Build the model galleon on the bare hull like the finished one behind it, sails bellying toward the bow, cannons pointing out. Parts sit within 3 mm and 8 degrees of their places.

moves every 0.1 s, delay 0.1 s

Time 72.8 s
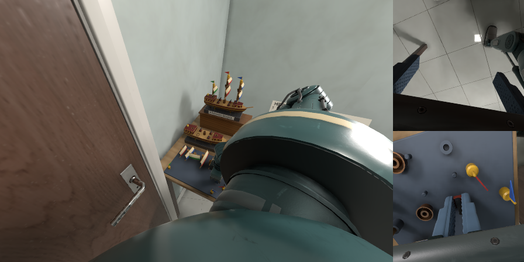C542 R528654334500600501452500413011e585550337 L424642160500600500566500575110e458538114 E451541

R500500500
hold
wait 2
R500492500
R500482500500498500500
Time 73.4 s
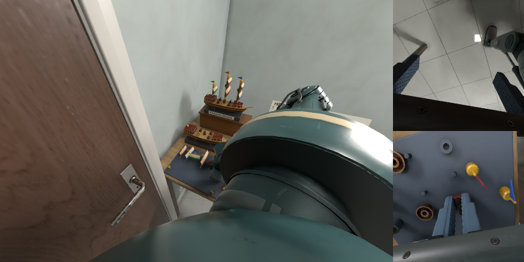C542 R528654334500600500452500413011e585550337 L424642160500600500566500575110e458538114 E451541

R500469500500489500500
R499459502500479500500
R495458513500473500500
R491463526500470500500
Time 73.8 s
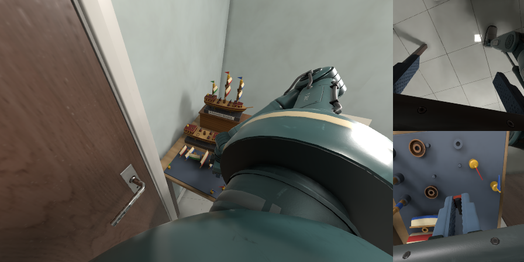C542 R528639335500600501472501404011e585538338 L424642160500600500566500575110e458538114 E451541

R487478538500469500500
R483492547500469500500
R481498551500469500500
R481500552500469500500
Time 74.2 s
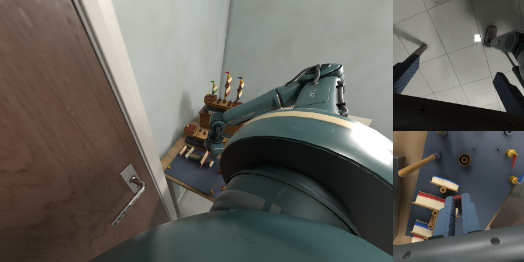C542 R522631353500600501519501402011e585536338 L424642160500600500566500575110e458538114 E451541

R482500551500470500500
R482500551501469500500
R482500551501469500500
R482500550501469500500
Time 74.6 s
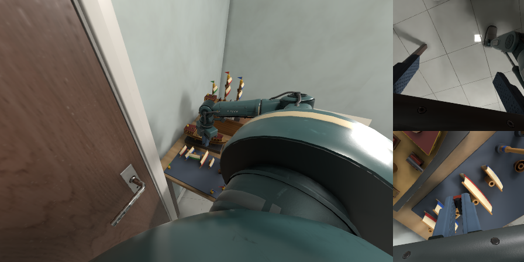C542 R514630376499600501560501420011e580557340 L424642160500600500566500575110e458538114 E451541

R482500551501469500500
R483501547501471500500
R488505533501480500500
R494510518501489499500
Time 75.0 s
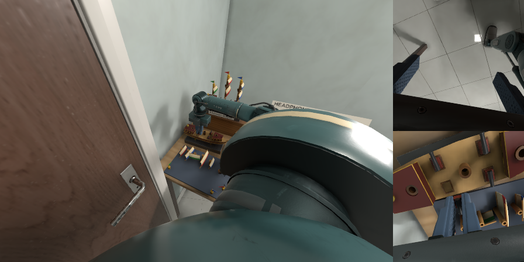C542 R506630396499600500588501453011e564570344 L424642160500600500566500575110e458538114 E451541

R498508508
hold
hold
R501500500501500500500
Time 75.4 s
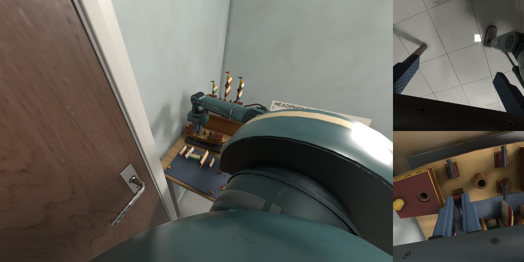C542 R505633399500600500591500458011e558572346 L424642160500600500566500575110e458538114 E451541

hold
hold
R500501500
R500502500
R500503500
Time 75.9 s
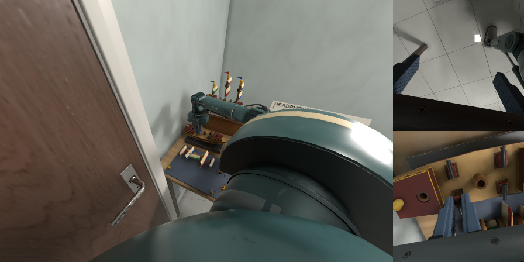C542 R506633399500600501591501458011e559572346 L424642160500600500566500575110e458538114 E451541

R500504500
R500505500
R500505500
R500505500
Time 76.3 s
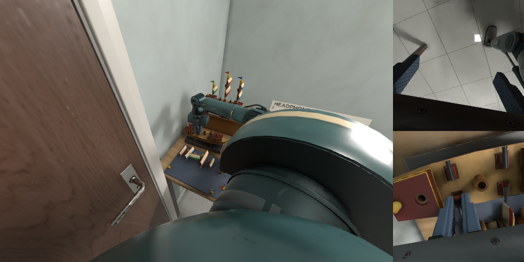C542 R506635399500600501591501458011e558572345 L424642160500600500566500575110e458538114 E451541

R500505500
R500504500
R500502500
hold
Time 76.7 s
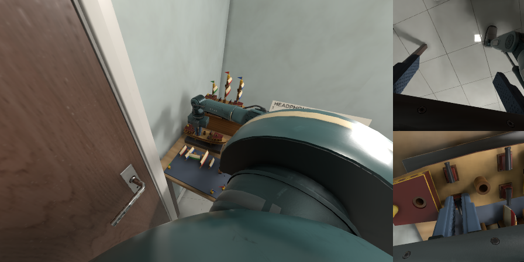C542 R506636399500600501591501458011e558573345 L424642160500600500566500575110e458538114 E451541

hold
R500502500500500500508
hold
hold
hold
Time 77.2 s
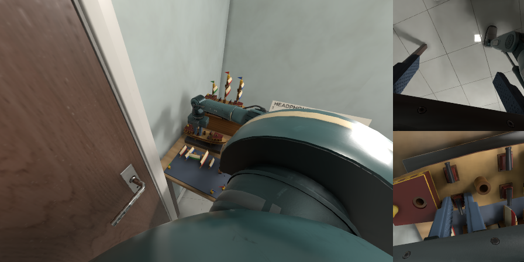C542 R506637399500600501591501458019e558573345 L424642160500600500566500575110e458538114 E451541

R500495500
R500487500
R505480496
R514476487500501500500
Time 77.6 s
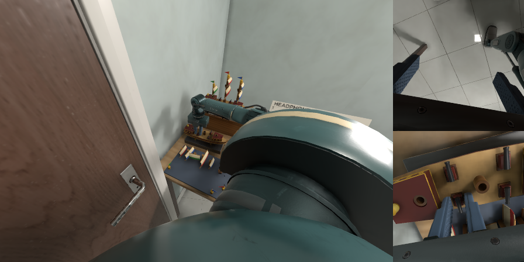C542 R506634399500600501591501458019e558572345 L424642160500600500566500575110e458538114 E451541

R524476478
R532478470500501500500
R535480467
R535481466
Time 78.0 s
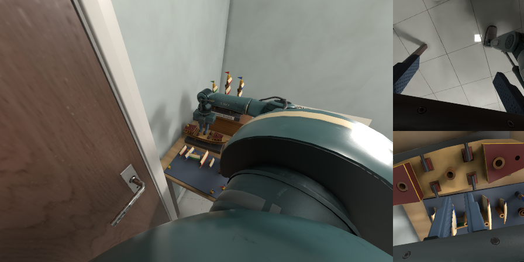C542 R515624390500600502590501457019e574561343 L424642160500600500566500575110e458538114 E451541

R535481465499501500500
R536480464
R536480465499501500500
R536480465
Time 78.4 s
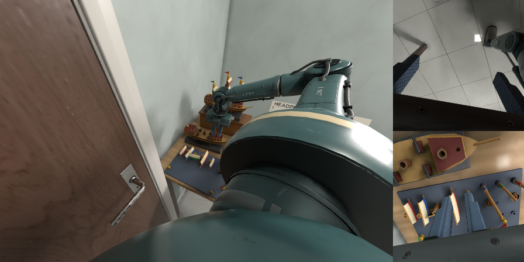C542 R530616375500600502590501457019e586529336 L424642160500600500566500575110e458538114 E451541

R536480465499501501500
R536481466499502501500
R535485467
R532492470
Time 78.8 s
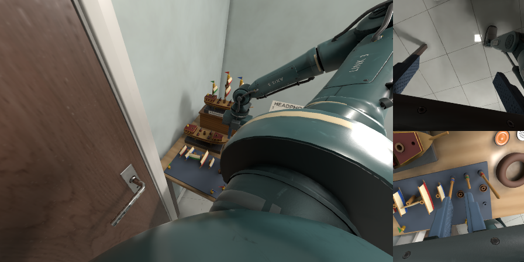C542 R546607359499600501589501455019e589504320 L424642160500600500566500575110e458538114 E451541

R524503478
R511515490
R502517498499501499500
hold
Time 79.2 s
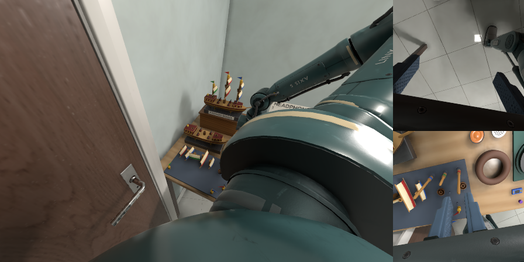C541 R556608350499600501589501455019e591498312 L424642161500600500566500575110e458538114 E451541

R500501500
R500500499
hold
R500505501
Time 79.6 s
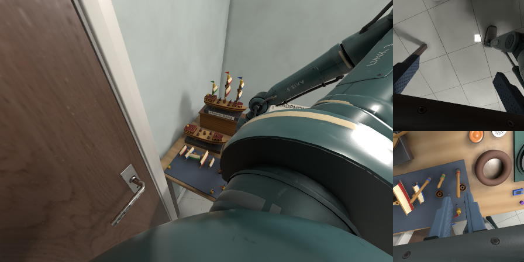C541 R556611350500600501589500454019e590499314 L424642161500600500566500575110e458538114 E451541

R500512501
R500517500e501511510
R500519500e501511511
R500517500501500500500e500510510
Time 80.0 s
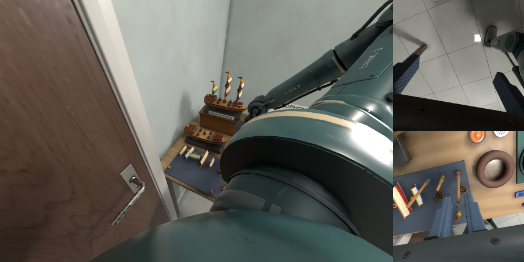C542 R556615350500600500589500454019e590502317 L424641160500600500566500575110e458538114 E451541

R500514500
R500510500
R501506500
R500503500
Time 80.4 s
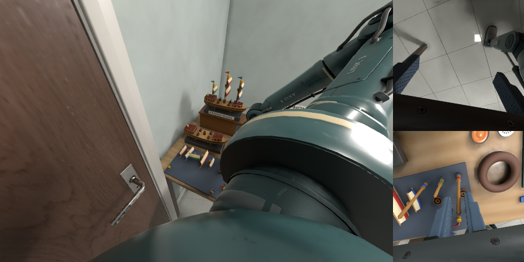C542 R556621350500600501589501454019e590506321 L424641160500600500566500575110e458538114 E451541

R500501500
hold
R500500500500500500481
hold
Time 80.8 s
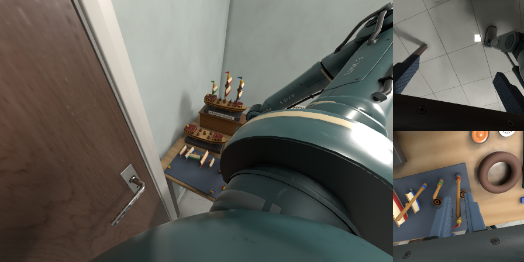C542 R556622350500600501589501454019e590507321 L424641160500600500566500575110e458538114 E451541

hold
hold
hold
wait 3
R500493500
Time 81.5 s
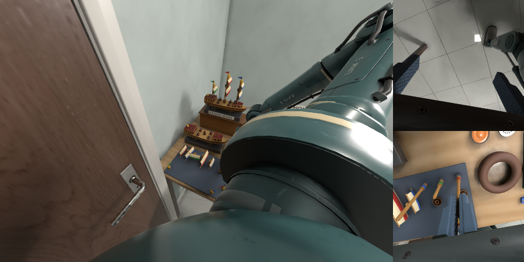C542 R556622350500600501589501454005e590507321 L424641160500600500566500575110e458538114 E451541

R500484500
R500471500
R500461500
R500454500500499500500
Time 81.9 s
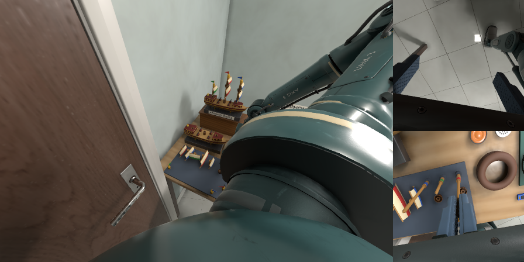C542 R556615350500600501589501454005e590502317 L424641160500600500566500575110e458538114 E451541

R498451502
R492454510499499500500
R485460519
R477476529499499500500
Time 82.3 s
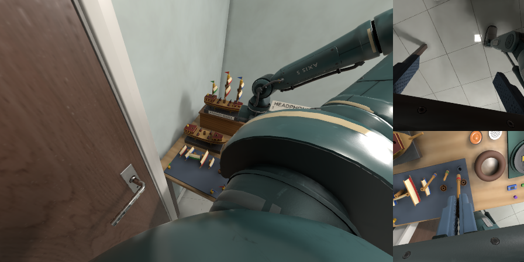C541 R555594352500600501590501456005e592494304 L424642161500600500566500575110e458538114 E451541

R470491537500499500500
R467500541
R468504540
R468505539500499501500e484524540
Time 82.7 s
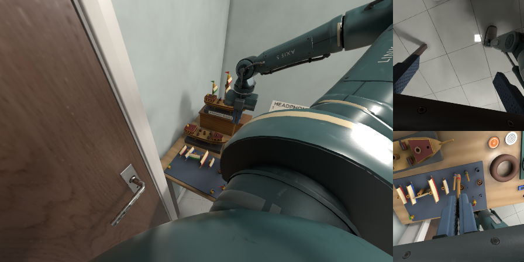C542 R543587366500600500590500457005e588499317 L424641160500600500566500575110e458538114 E451541

R468504539e481526538
R469504537501499500500e480527534
R472504534e479522528
R475503533e473512524
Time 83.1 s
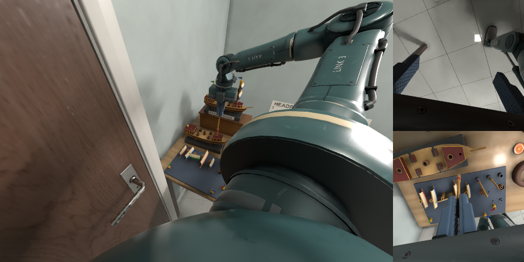C542 R529589383500600500591500458005e580511334 L424642160500600500566500575110e458538114 E451541

R475502532501499500500e466502521
R476504530e463498518
R482509521
R490511511
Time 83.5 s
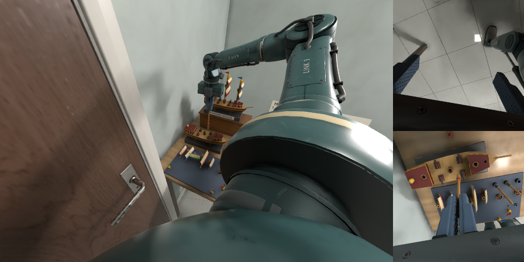C542 R518590397500600500591500459005e566513344 L424642160500600500566500575110e458538114 E451541

R497507504
hold
hold
hold
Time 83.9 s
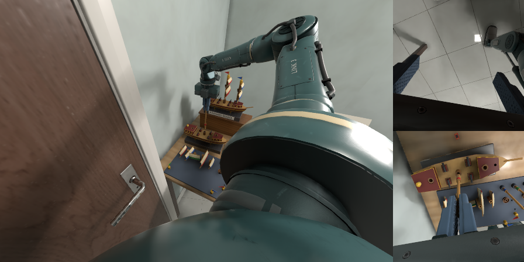C542 R515594400500600501591501459005e561514346 L424642160500600500566500575110e458538114 E451541

R500501500
R499503500
R499505500
R500505500
R500505500
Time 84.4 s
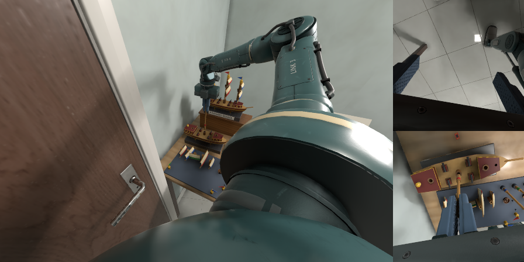C542 R515595400500600501591500459005e561515346 L424642160500600500566500575110e458538114 E451541

R500506500
R500506500
R500505500
R500505500
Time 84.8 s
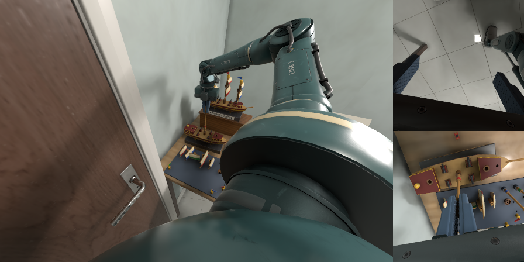C542 R515597400500600501591500459005e561515346 L424642160500600500566500575110e458538114 E451541

R500506500
R500506500
R500505500
R500505500500502500500
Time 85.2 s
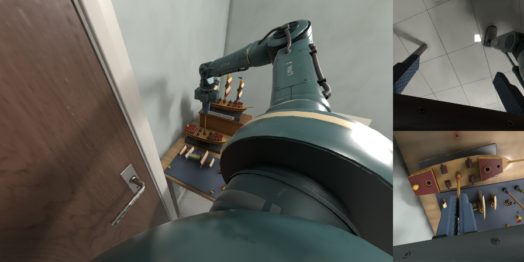C542 R515600400500600501591500459005e560516347 L424642160500600500566500575110e458538114 E451541

R500504500500505500500
R500504500500507500500
R500505500500509500500
R500506500500510500500
